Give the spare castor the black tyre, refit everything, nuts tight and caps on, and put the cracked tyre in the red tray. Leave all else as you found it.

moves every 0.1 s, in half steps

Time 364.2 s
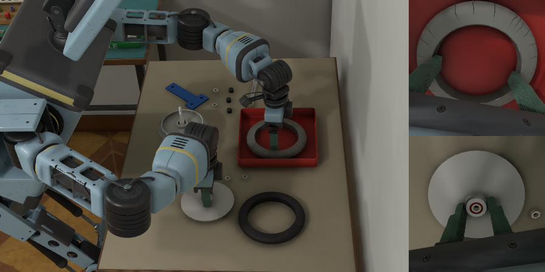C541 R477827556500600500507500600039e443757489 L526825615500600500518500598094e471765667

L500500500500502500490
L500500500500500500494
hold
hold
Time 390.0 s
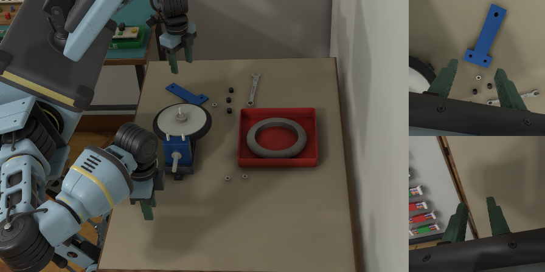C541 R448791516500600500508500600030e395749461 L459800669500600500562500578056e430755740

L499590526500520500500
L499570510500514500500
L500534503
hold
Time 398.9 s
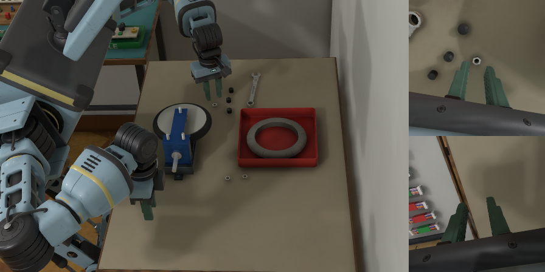C541 R448791516500600500508500600030e395749461 L481821659500600500407500464024e447756727

L501522498
L500540500
L500538500
L501524498
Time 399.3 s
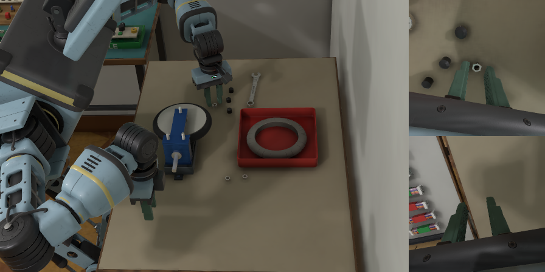C541 R448791516500600500508500600030e395749461 L481827658500600500407500464024e447759726

L500510500
L500502500
L500500500500500500476
hold
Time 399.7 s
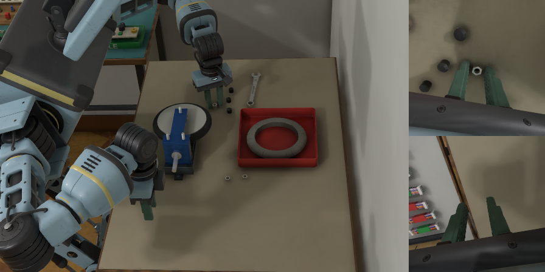C541 R448791516500600500508500600030e395749461 L481828658500600500407500464019e447760726

hold
hold
hold
hold
L500462500500478500500
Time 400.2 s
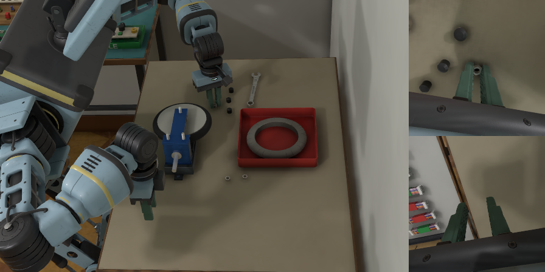C541 R448791516500600500508500600030e395749461 L481828658500600500407500462012e447760726

L498424499500454500500
L498404496500434500500e500458500
L497402492500420500500e501456498
Re502502501 L492402485502414501500e505456491
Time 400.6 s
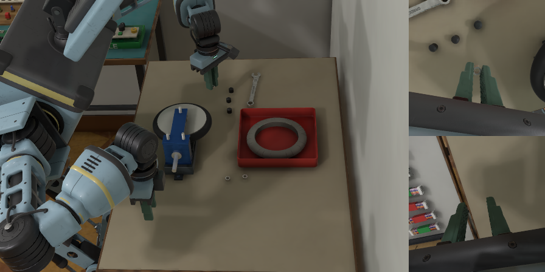C541 R448791516500600500508500600030e395749461 L480807657500600500439500421012e447752727

Re500502500 L487406476502412501500e511454483
L478418461500410500500e518456473
L470434443500412500500e524452463
L462460428499414502500e525436453
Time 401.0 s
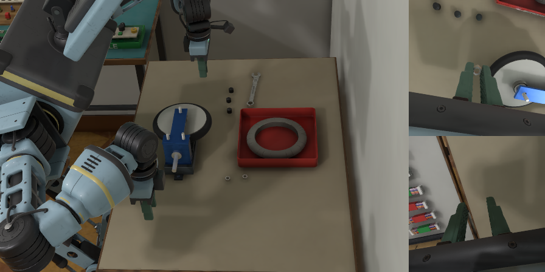C541 R448791516500600500508500600030e396749461 L475790647501600500501500400012e451742721

L455488420499414502500e527436441
L452500417500414500500e530454437
L452502417500414500500e531462429
L454502419499412502500
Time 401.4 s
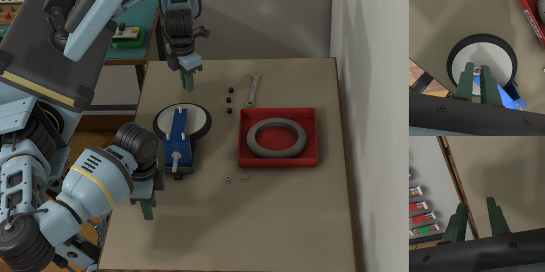C541 R448791516500600500508500600030e396749461 L464790629500600501561500421012e457730707

L460500424499414502500
L472500450499440502500
L490500481
L498500499498496499500
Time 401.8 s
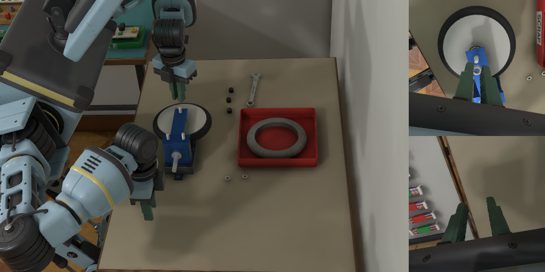C541 R448791516500600500508500600030e396749461 L460790620500600500585500447012e460726696

hold
L500500500500500500500
hold
L500516500
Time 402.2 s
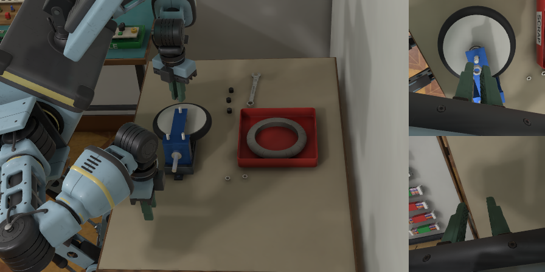C541 R448791516500600500508500600030e396749461 L460790620500600500585500447012e460726696

L498536499
L498540499
L500532500
L500524500
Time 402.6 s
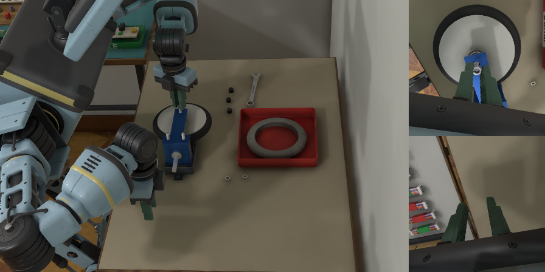C541 R448791516500600500508500600030e396749461 L459797620500600500585500447012e462729695

L500524500
L500514500
hold
hold
L501506498500548500500e503508500
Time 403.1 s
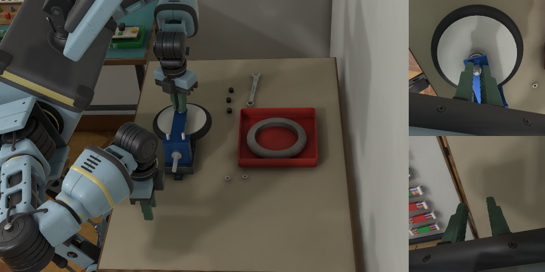C541 R448791516500600500508500600030e395749461 L459799620500600500585500447012e462731695

L501506498500594500500
L501506498500610500500e504514501
L501504498500614500500
L501504498500614500500
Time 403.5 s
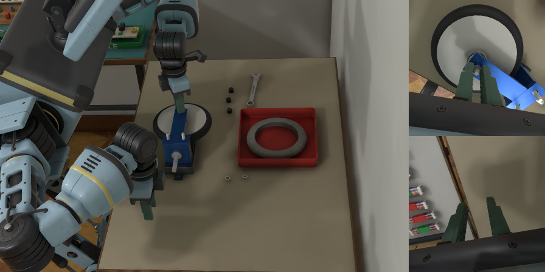C541 R448791516500600500508500600030e395749461 L460799620500600501524501403012e463734696

L500504500500612500500
L500504500500614500500e504520501
L501504498500614500500
L501504498500614500500e503512500
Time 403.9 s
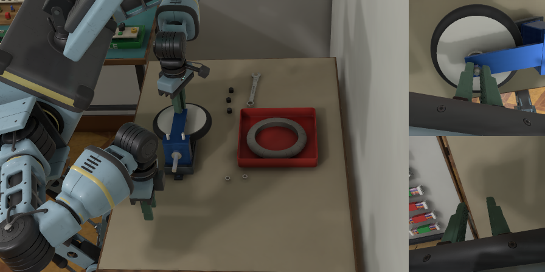C541 R448791516500600500508500600030e395749461 L460799620500600501443501418012e464738696

L501504498500614500500
L500504500500612500500
L500504500500612500500
L500502500500612500500e502510501
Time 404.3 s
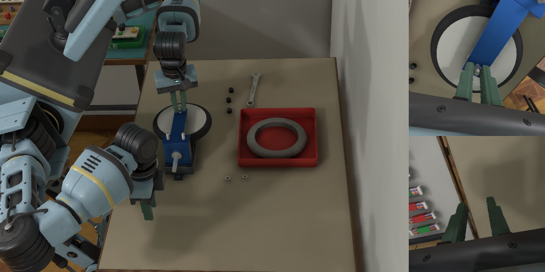C541 R448791516500600500508500600030e395749461 L460799620500600500401500489012e465741696

L501502498500612500500
L501502498500614500500
L501502498500614500500
L501502498500614500500e503508497
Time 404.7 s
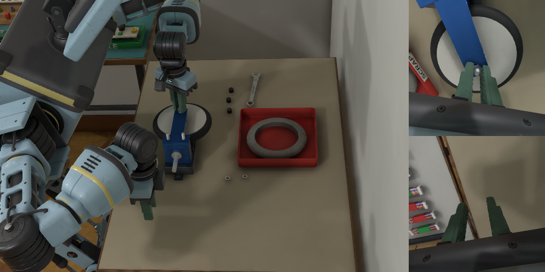C541 R448791516500600500508500600030e396749461 L460799620500600500426500568012e465744696

L501502498500614500500
L501502498500614500500
L501502498500614500500
L501502498500614500500e502510501
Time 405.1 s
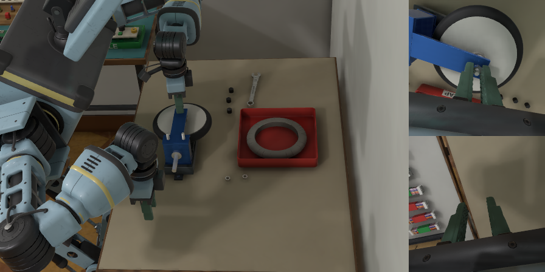C541 R448791516500600500508500600030e396749461 L459800620500600500502500600012e466747696

L501502498500614500500
L501500498500612500500
L500500497500614500500e503510497
L500500497500612500500
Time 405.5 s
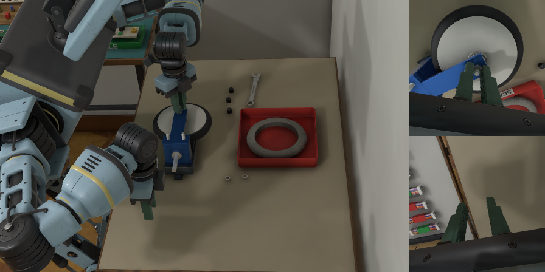C541 R448791516500600500508500600030e396749461 L460800620500600500577500564012e466749696

L500500497500606500500
L500500497500566500500e501504498
L500500497500524500500
hold
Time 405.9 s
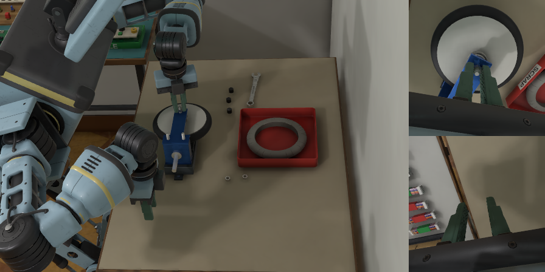C541 R448791516500600500508500600030e396750461 L460800620500600501598500519012e466750696

hold
L501500498500452500510
L501500498500404500500e499490502
L500500500500386500500
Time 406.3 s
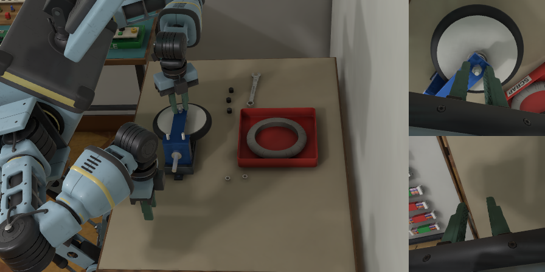C541 R448791516500600500508500600030e396750461 L460800620500600501586500552022e466749696

L500500500500384500500
L500500500500386500500e499488502
L500498500500386500500
L500498500500386500500
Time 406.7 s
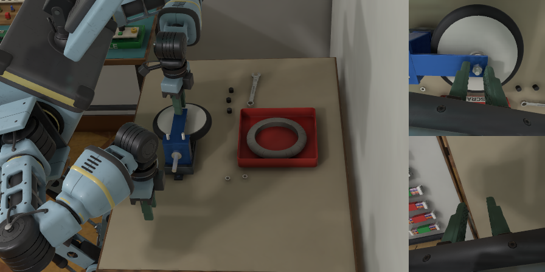C541 R448791516500600500508500600030e396749461 L460800620500600501515499599022e466747696

L500500500500386500500e499484502
L500500500500386500500
L500500500500386500500
L500500500500386500500
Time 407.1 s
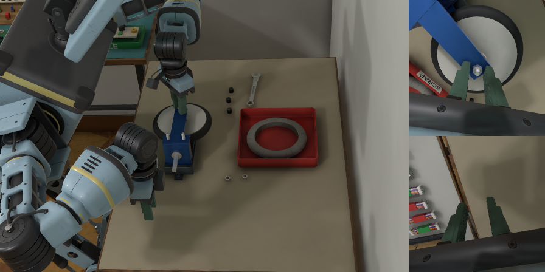C541 R448791516500600500508500600030e396750461 L460800620500600500434499575022e465744696

L500500500500386500500e497484500
L500500500500384500500
L500500500500386500500
L500500500500386500500e497484497
